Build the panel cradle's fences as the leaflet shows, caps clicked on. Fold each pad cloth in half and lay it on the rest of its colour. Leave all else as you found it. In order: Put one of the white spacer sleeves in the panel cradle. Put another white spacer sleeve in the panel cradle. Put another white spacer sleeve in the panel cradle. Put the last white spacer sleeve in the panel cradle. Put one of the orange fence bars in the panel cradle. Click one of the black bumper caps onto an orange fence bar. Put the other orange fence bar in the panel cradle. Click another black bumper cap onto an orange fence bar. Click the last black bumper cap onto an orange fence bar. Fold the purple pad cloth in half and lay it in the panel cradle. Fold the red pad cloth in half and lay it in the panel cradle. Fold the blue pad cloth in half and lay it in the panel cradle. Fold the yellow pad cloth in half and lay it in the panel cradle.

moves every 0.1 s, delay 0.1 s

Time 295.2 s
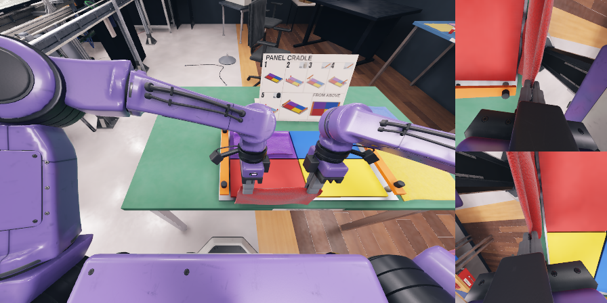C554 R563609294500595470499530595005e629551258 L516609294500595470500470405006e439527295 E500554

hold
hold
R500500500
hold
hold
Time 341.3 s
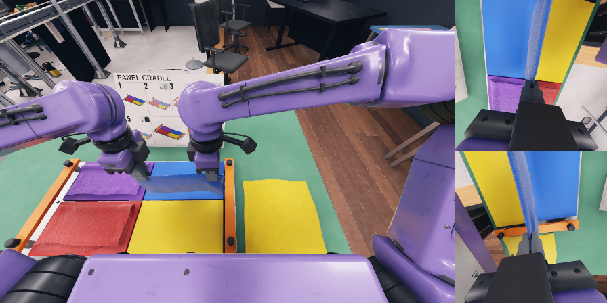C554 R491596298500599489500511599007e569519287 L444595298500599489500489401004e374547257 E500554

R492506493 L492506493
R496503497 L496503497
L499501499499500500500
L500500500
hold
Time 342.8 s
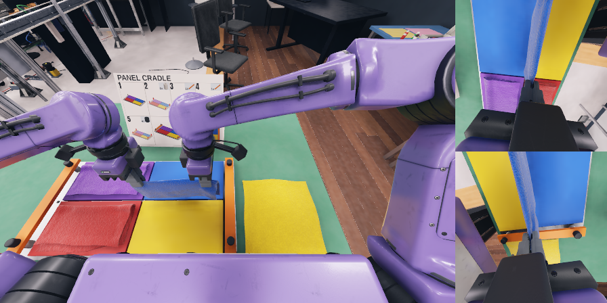C554 R487600296500599485500515599007e565521289 L439600296500599485501485401004e372552255 E500554

R501513510493499501500 L500512511493500500500
R501513510492499500500 L500512512493500500500
R501512511492500500500 L500512511492500500500
R501512511492500500500 L500511511492500500500
R500511511493500500500 L500510511492500500500
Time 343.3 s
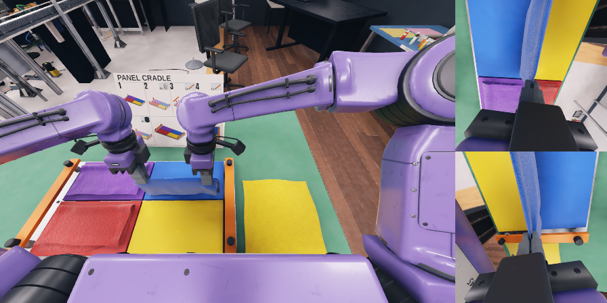C554 R487605300500597476499524597007e564526294 L439604300500597476501476403004e374549260 E500554

R500511511493500500500 L500510512493500500500
R500511511493500500500 L500511512492500500500
R500512512492500500500 L500512512492500500500
R500512512492500500500 L500512512492500500500
R500512513492500500500 L500513512492500500500
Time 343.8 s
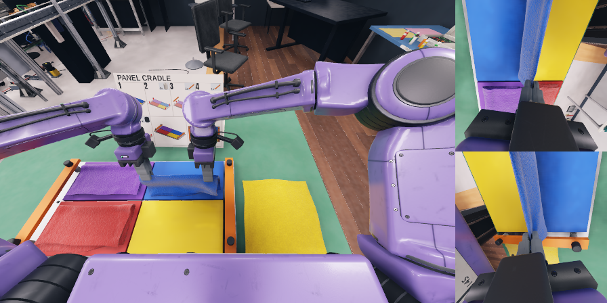C554 R487610304500594467499533594007e563532299 L439608304500594466501466406004e378546267 E500554

R500512513492500500500e496520512 L499513512493500500500
R500512513492500500500e496521511 L499513513493500500500
R500512513492500500500 L500513513493500500500
R500512513493500500500 L500514514492500500500
R500512514493500500500 L500514514492500500500
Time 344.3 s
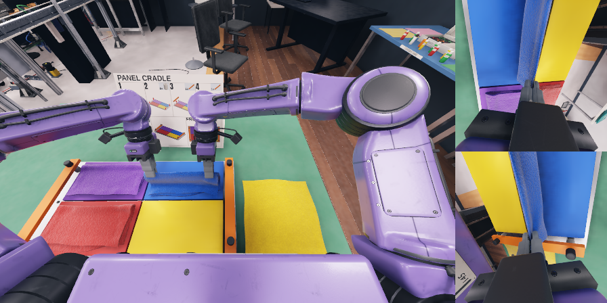C554 R486614309500590457499543590007e560539303 L439613309500590457501457410004e382546274 E500554

R500513514493500500500 L500514514493500500500
R501513514493500500500 L500513514493500500500
R501513515493500500500 L500513515493500500500
R500513515493500500500 L500513515493500500500
R500513516493500500500 L500513515493500500500e513509520
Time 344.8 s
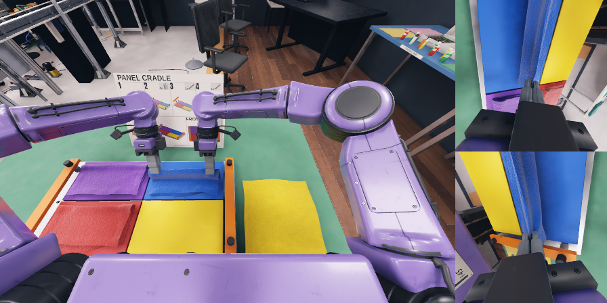C554 R486619315500586449499551586007e557546306 L439618315500585448501448415004e388546282 E500554

R500513516493500500500 L500514516494500500500
R500512516494500500500 L499514515494500500500
R500513516494500500500 L499514516495500500500
R500512515495500500500 L500513515495500500500
R500511514496500500500 L500512514496500500500
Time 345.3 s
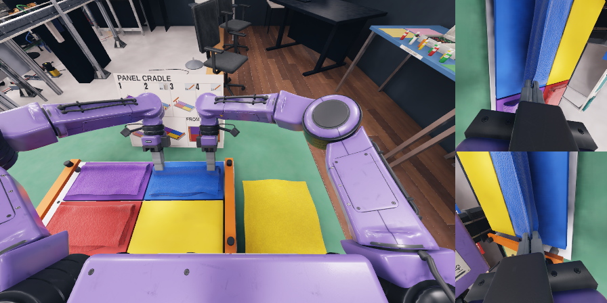C554 R486624321500581441499559581007e552555308 L439624321500581441501441419004e393550289 E500554

R501510512496500500500 L500511512496500500500
R501508510 L500508510
R500506508 L500506507498500500500
R500503505499500500500
L500502502
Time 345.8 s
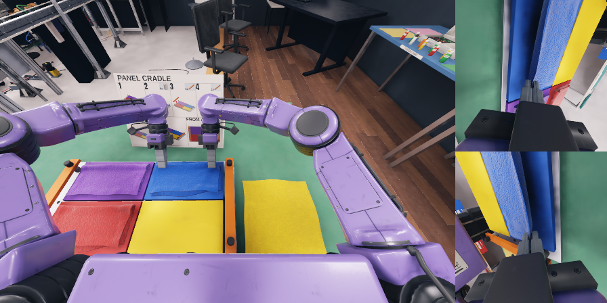C554 R486628325500578437499563578007e548561308 L439628325500578437501437422004e398552294 E500554

hold
hold
hold
R500500500500500500515 L500500500500500500518
hold
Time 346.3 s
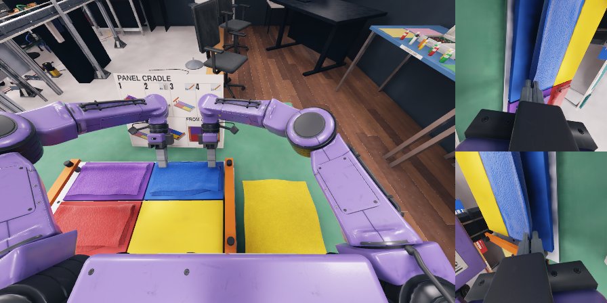C554 R486628326500578437499563578009e547562308 L439629326500578437501437422006e398553295 E500554

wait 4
L500499500
R501498503 L500498503
R501496506 L500496506
R501493510 L500493510
R500491513500500499500 L501490513500501500500
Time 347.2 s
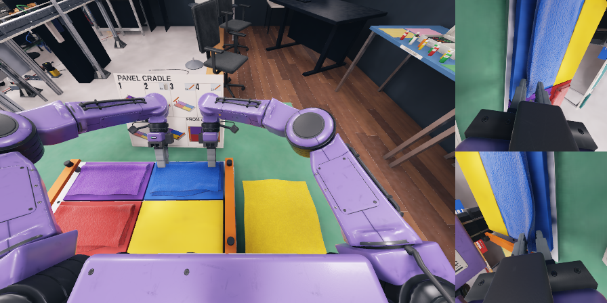C554 R486628327500578437499563578022e547562308 L439628327500578437501437422022e399553295 E500554

R500487514503500499500 L500487514503501500500
R500484514506500500500 L501483513506501500500
R500481512509500500500 L500481512509500500500
R500479510511500500500 L500479510511500500500
R500480507510500500500 L500480508510500500500
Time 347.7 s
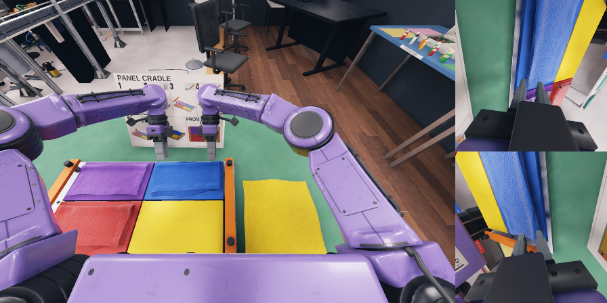C554 R486622332501581442500558581022e545560307 L439622332500581442500442419022e400550295 E500554

R500481506509500500500e509483498 L500481506509500500500
R500485504507500500500e508487498 L500485504507500500500
R500488503505500500500 L500488503505500500500
L500492501503500500500
R500496500
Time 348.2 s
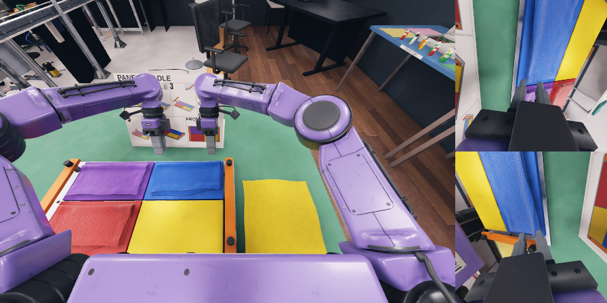C554 R486616334501587451500549587022e548553307 L439616334500587451500451413022e398546292 E500554

hold
hold
hold
R505496499502500500500 L505497499502500500500
R510492498505500500500 L511492498504500500500
R518485496508500500500 L519486496508500500500e497493494
